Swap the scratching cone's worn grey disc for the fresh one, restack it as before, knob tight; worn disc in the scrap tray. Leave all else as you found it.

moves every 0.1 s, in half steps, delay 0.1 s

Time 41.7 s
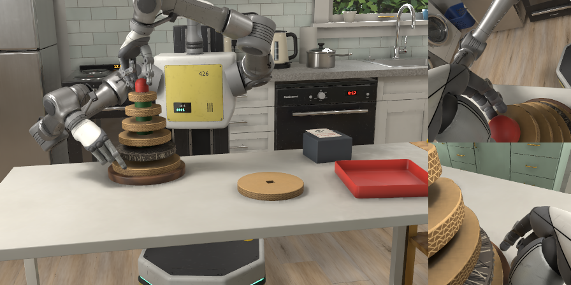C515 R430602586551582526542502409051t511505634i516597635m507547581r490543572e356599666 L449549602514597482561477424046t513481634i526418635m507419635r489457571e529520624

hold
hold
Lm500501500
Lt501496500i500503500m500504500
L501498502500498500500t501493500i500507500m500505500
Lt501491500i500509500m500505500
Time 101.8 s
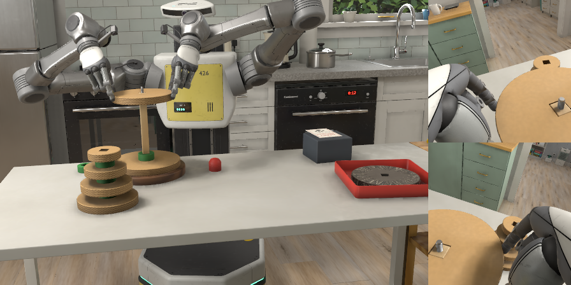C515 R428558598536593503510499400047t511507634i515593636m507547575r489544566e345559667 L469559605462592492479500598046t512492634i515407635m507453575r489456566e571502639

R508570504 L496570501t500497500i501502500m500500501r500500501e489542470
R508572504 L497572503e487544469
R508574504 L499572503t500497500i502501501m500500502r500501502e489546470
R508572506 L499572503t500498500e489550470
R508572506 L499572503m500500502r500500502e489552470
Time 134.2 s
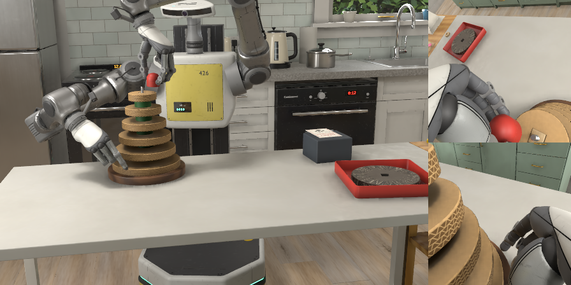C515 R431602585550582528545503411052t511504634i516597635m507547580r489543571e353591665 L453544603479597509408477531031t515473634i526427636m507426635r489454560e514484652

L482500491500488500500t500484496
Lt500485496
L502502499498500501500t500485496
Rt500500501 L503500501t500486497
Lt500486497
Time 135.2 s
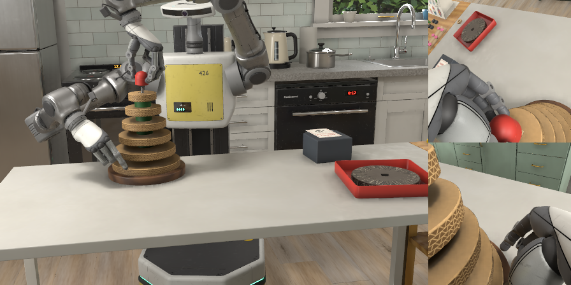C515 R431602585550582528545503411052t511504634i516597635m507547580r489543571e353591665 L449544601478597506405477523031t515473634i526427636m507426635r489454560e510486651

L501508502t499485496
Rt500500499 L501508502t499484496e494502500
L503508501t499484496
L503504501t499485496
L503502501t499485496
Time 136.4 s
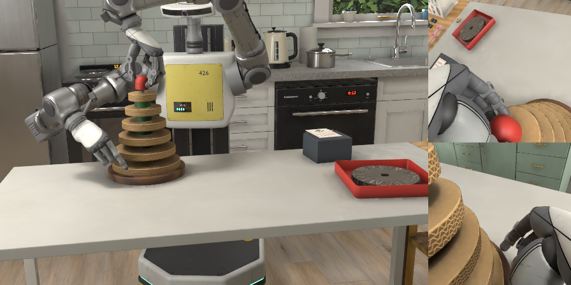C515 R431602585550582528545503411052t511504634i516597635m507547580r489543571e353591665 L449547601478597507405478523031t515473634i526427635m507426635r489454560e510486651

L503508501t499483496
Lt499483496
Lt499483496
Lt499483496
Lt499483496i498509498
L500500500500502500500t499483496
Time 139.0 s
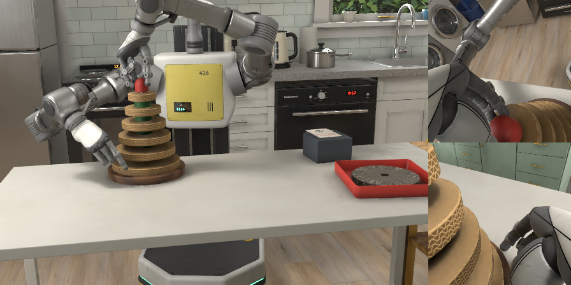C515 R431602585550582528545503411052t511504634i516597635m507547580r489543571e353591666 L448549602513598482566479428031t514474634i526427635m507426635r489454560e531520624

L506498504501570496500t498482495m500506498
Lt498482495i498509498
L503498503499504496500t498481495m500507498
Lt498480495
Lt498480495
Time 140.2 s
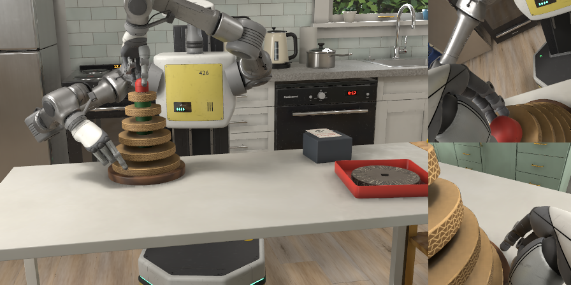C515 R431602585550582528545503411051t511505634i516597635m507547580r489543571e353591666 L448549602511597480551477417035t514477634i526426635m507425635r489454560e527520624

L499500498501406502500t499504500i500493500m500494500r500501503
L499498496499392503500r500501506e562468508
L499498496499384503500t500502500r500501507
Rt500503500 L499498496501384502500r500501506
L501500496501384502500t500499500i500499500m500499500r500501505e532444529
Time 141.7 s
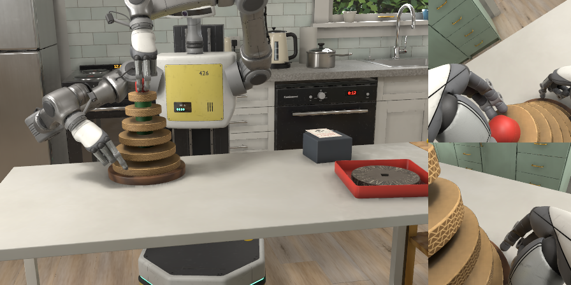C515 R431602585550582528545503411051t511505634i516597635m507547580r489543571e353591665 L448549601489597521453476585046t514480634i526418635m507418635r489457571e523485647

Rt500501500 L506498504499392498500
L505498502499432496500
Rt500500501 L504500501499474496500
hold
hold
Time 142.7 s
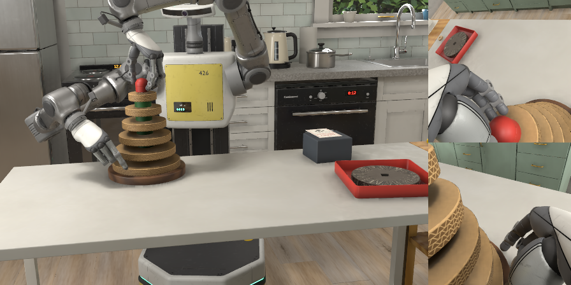C515 R431602585550582528545503411051t511505634i516597635m507547580r489543571e353591665 L449549601480598510412478541037t514476634i526423635m507424635r489457571e513485650

L503500501500506500500t500495499i500502499
Rt500500501 L503500501500514500500t501485497i499506499m500507498r500500497
R501504502 L501500502500526500500t502476494i499509497m500510496
L500498500500548500500t502476493i498511497m500512495r500500497
L499498498500572500500t501478494m500511496r500500497e541500485
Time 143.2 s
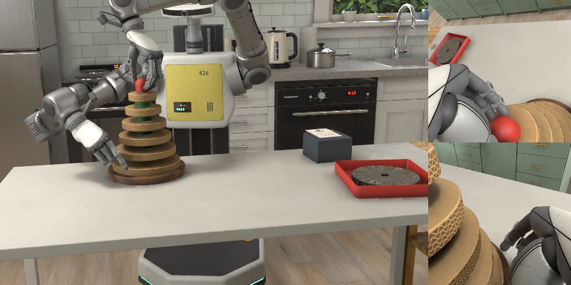C515 R431602585550582528546503411051t511504634i516597635m507547580r489543571e353591666 L448549601482598514419478555032t515474634i526426635m507425635r489457568e517485649

L499498498501592502500t502477493i499511497m499512496r500500497
L497498499501606502500t502476493m499513496r500500497
L498498501501612502500t502474492i499513497m500514496r500499497e573524466
L496498501501614502500t502472491i498513497m500515495r500499497
L497500503501616502500t502472491m500514495r500499497
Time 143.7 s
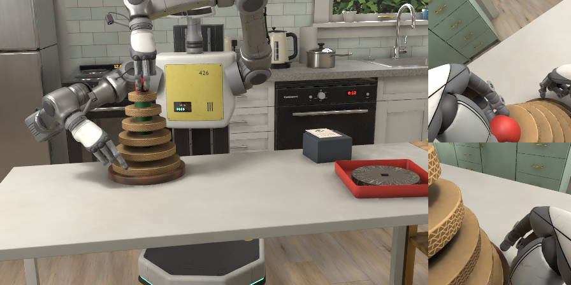C515 R431602585550582528545503411052t511504634i516597635m507547580r489543571e353591666 L448549601501597523495477597031t515474634i526427635m507425635r489456564e534489642

L497500503501614504500t502474492i498511497m500513495r500499498e555550457
L498498505501614502500t501476493i498510497m500512496r500499498
L498498507503614501500t501478494i498509498m500511497r500498499
L500498506503614501500t501479495i499509498m500510497
Rt500501500 L500498506503614501500t501480495i499508498e495566462
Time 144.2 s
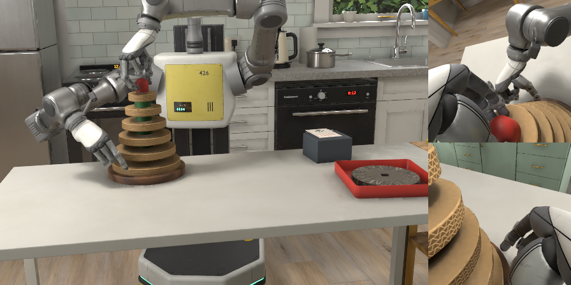C515 R431602585550582528545503411052t511504634i516597635m507547580r489543571e353591666 L448549602520597510583477551032t515474634i525427635m506426635r489454560e544504631

L500500506503614501500t500481495m500509497
L503500508502616499500t500482495i499507498
L505498507502616499500t500483495m500508497e441550476
Rt500501500 L504498505502614499500t500483496e430538487
L505498507501614497500t500482496m500509497
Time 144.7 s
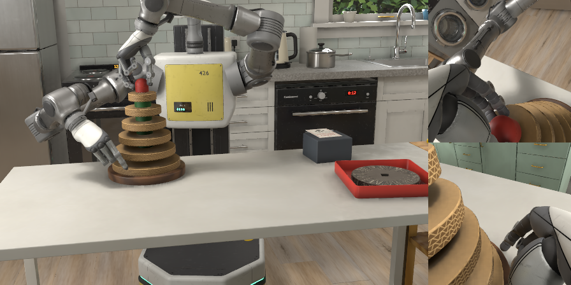C515 R431602585550582528545503411052t511504634i516597635m507547580r489543571e353591666 L448549602518598487585478452032t515474634i526427635m507426635r489453560e535518624

L506498504501608497500t500480495i498509498m500510497
L504500505501568497500t500479494m500510496e446510502
Rt500502500 L501498504501526497500t500480494
L501498504t500480495
Lt500480495i499508498
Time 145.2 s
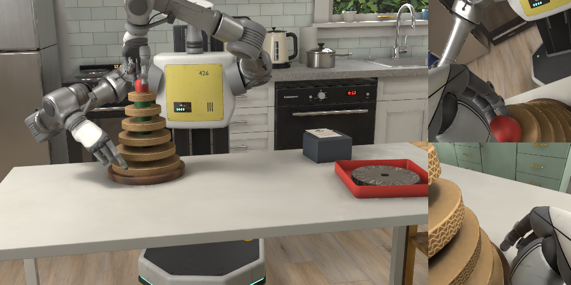C515 R431602585550582528546503411052t511503634i516597635m507547580r489543571e353591666 L448549602507598480541479411032t515474634i526427635m507426635r489453560e525521624

Lt500485497i499506499m500507498
Lt500495499i500502499m500503499
Rt500503500 L501498504499496498500t500500499i500499500m500499500
L501498504500490500500t500500499
L501498502500480500500t500500499i500499500m500499500
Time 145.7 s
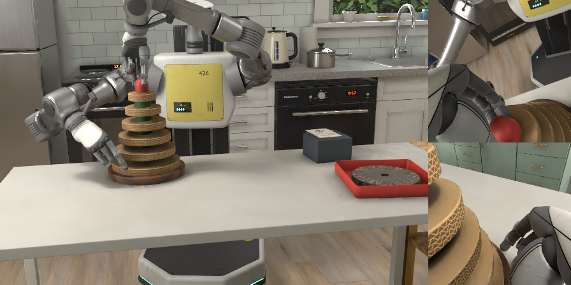C515 R431602585550582528546503411052t511504633i516597635m507547580r489543571e353591666 L448549602509598480542478412035t514476634i526426635m507425635r489453560e525521624

L500498500500456500500t500499500i500498500m500498500
L500498500498430501500t500501500i500496500m500496500e544486499
Rt500503501 L500500500498406501500t499504500i500494500m500494500r500501503
L499498498500390500500t499504500i500495500r500501506
L499498496501384502500t500502500r500501506e557458516
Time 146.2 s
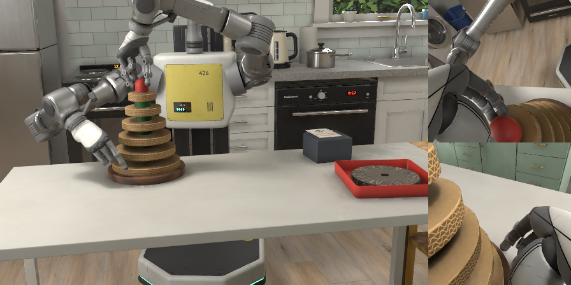C515 R431602585550582528545503411052t511504634i516597635m507547580r489543571e353591666 L448549602520597488585477452043t514479634i526421635m507420635r489454562e537516625

Rt500503501 L499498496499384503500r500501506
L501498497498384501500i500499500r500502504
L502500495498384501500r500502504e517438536
L504500494499384503500
Rt500503500 L505498496499382503500
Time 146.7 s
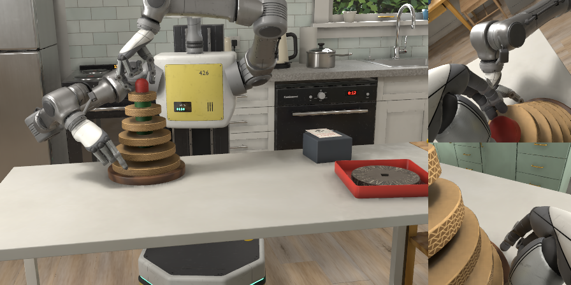C515 R431602585550582528546503411051t511505634i516597635m507547580r489543571e353591666 L448549601520597512582477551046t514481634i526418635m507418635r489457571e544500633

L507498495498382501500e464442542
L507498495497382499500e448444544
Rt500503499 L508498497497384499500e436454542
L508498499499384498500e427464539
R503506501 L509498501499384498500e421476534
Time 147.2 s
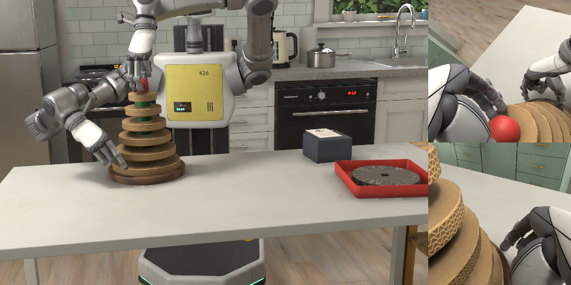C515 R431602585550582528546503411051t511505634i516597635m507547580r489543571e353591666 L448549601499597523493477597046t514481634i526418635m507418635r489457571e531487644

Rt500502500 L507498502499384498500e417486529
L508498504499382498500
Rt500502501 L508498504499390496500
L506498504499432496500
L503500503501476497500
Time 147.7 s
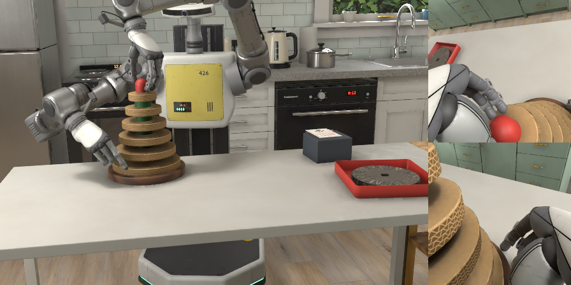C515 R431602585550582528546503411051t511505633i516597635m507547580r489543571e353591666 L449549601480597511414477545046t514481634i526418635m507418635r489457571e514485650

hold
hold
Lt500499500i500501500m500501500
Rt500501500 Lt501495500i500504500m500505500
Lt501492500i500508500
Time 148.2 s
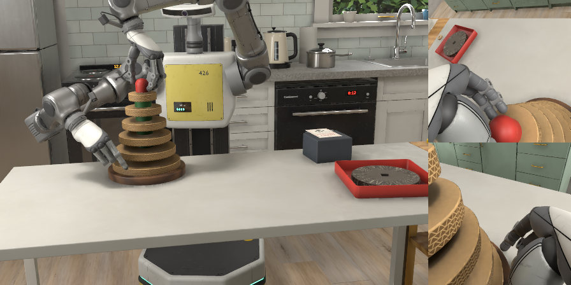C515 R431602585550582528546503411051t511505634i516597635m507547580r489543571e353591666 L449549601480597511412477541045t514480634i526419635m507419635r489457571e513485650

Lt501496500i500504500m500505500
L503498501498502501500t500501500i500504500m500505500
L503498501498506501500i500499500m500502500
L501500502500516500500t501486498i499506499m500505498r500500499e502500499
L500500500500526500500t502475494i498511497m499511496r500500497
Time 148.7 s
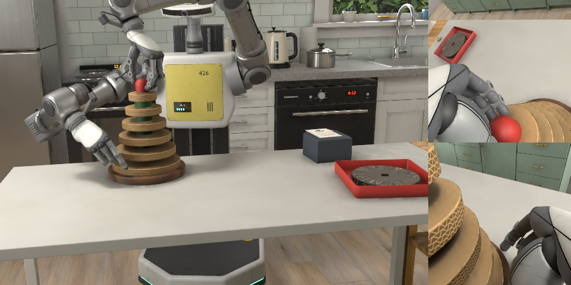C515 R431602585550582528546503411051t511505634i516597635m507547580r489543571e353591666 L449549601480597511413478544037t514477634i526424635m507424636r489457571e514485651

L499498498500548500500t501483496i499508498m500507497
L499498498500572500500t501482495i499509498m500509497r500500497
L499500498501592502500t501480494i499510497m500511496r500500497e560506477
L497498499501606502500t501477493i498511497m500512496r500500497
Rt500500501 L498498501501614502500t502474491i498512497m500513495r500500497
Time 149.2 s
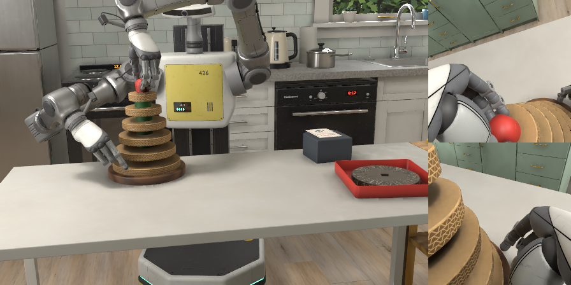C515 R431602585550582528545503411051t511505634i516597635m507547580r489543571e353591666 L448549601491597521455478586031t515473633i526427634m506425635r489457566e526486646

L496498501501614502500t502471490i498513497m500514495r500499497e573532461
L497498503501614502500t502470490r500499497
L498498505501616502500t502471490r500499497
L498498505503616503500t501473492i499511497m500513496r500499498e544558457
L498498505503614503500t501476492i499510497m500512496
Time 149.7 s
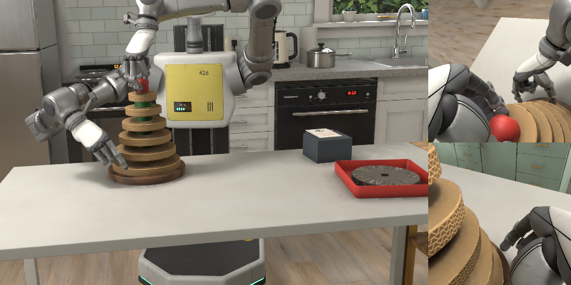C515 R431602585550582528546503411051t511505634i516597635m507547580r489543571e353591666 L448549601515597517555477581030t515473633i525427635m506426634r489455562e542497636

L498498507501614502500t500477493i499509497m500511496r500498499
Rt500500499 L500498506503614501500t500479494i499507498m500509497
L500498506502614499500t500481494e473562465
L501498508502614499500t500481495m500508497
Rt500501500 L503498508502614499500t500481495
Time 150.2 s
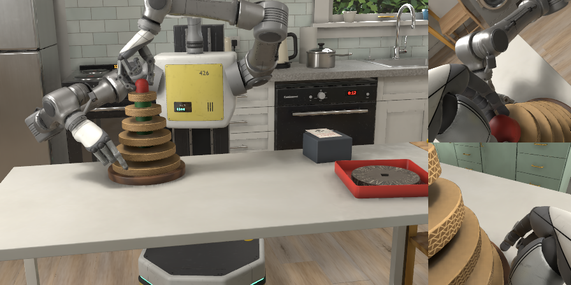C515 R431602585550582528546503411052t511504633i516597635m507547580r489543571e353591666 L448549602522597496597477492031t515474633i526427634m506426635r489453560e541513626

L503498508502616499500t500479494m500509497e431542484
L505498507501616497500t500479494e421530494
L505498507501608497500t500475493i498511498m500512497e422522500
L502498506501568497500t500474492m500513496
Rt500502501 L502498506501526497500t500474492
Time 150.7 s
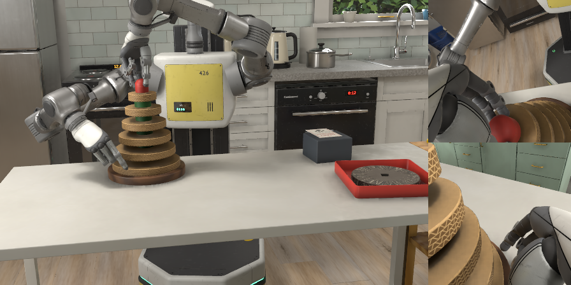C515 R431602585550582528545503411052t511504633i516597635m507547580r489543571e353591666 L449549602508598479545478414031t515474634i526428635m506426635r489453560e526521624

Lt500475493m500512496
Lt500477494i499509498m500511497
Lt500483496i499506499m500508498
Rt500503500 Lt500494499i500502499m500502499
L501498504499498498500t500499500i500499500m500499500
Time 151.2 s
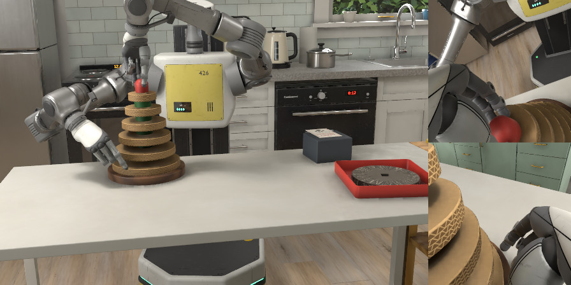C515 R431602585550582528545503411052t511504634i516597635m507547580r489543571e353591666 L449549602508598480541478411031t514475634i526428635m506426635r489453560e525521624

L501498502500490500500t500500499
L501498502500478500500t500500499i500499500m500499500
L500500500500454500500i500498500m500499500
L498500501500430500500t500501500i499496500m500497500e540486501
L499498498500406500500t499504500i499492500m500494500r500501503
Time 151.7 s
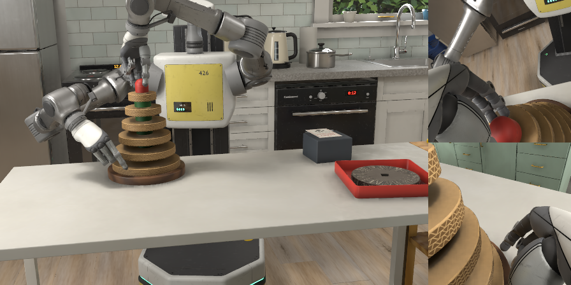C515 R431602585550582528545503411052t511504634i516597635m507547580r489543571e353591666 L448549602513598482562478424036t514478633i526426635m506424635r489453560e530519624

L499498498498392501500r500501506
L499498496498386501500i500496500r500501506e559458517
L501498496499384503500t500500501r500501506
L501498496499382503500r500502505
Rt500503501 L503498497501384502500e515438537
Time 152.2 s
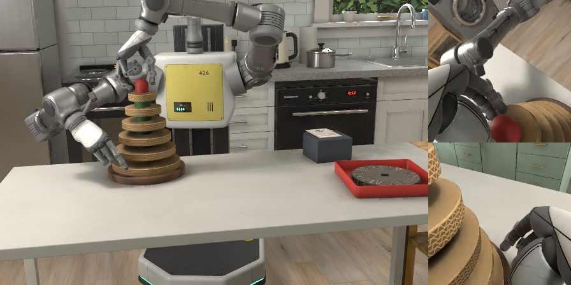C515 R431602585550582528546503411052t511504634i516597635m507547580r489543571e353591666 L448549602523597502596477513046t513481634i525419635m506419635r489455568e543507629

L503498497498384501500r500501502
L505498496498384501500
L505498496498384501500e465442540
L507498495497382499500
L508498497497382499500e436454542
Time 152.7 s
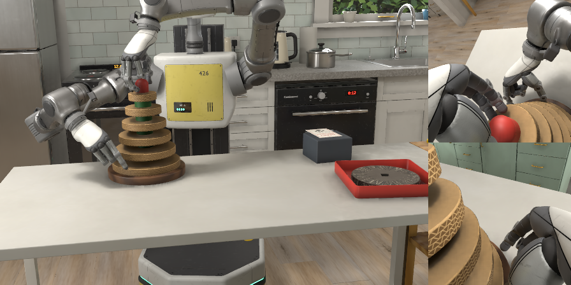C515 R431602585550582528546503411051t511505634i516597635m507547580r489543571e353591666 L448549601509597522535477591046t513480634i525419635m506419635r489457571e538490640

Rt500502500 L508498499499384498500e427464541
L509498501499384498500e420474537
L509498501499384498500e416486532
Rt500502499 L508498504499382496500e414496526
L506498504499392496500
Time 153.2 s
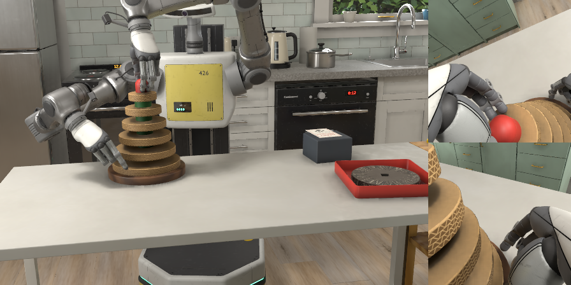C515 R431602585550582528546503411051t511505634i516597635m507547580r489543571e353591666 L449549601485597518436476573046t513480634i525419635m506419635r489457571e518484650

L504498505499432498500
hold
L504498501501496497500
Rt500501501
hold
